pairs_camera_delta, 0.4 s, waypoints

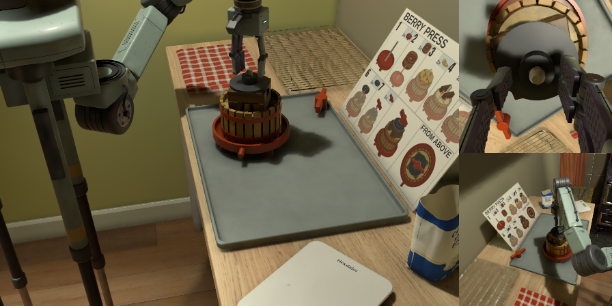R 50 -210 1303, 5 83 56, -86 -24 44, 50. Base. Camera 772, -4 -83 -56

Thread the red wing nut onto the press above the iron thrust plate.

position x=+40 y=-31 z=+18 rotation rx=-0.1 ry=-2.0 rz=-1.3 grip=+3 | base forward=+0 left=+0 turn_left=+0.0
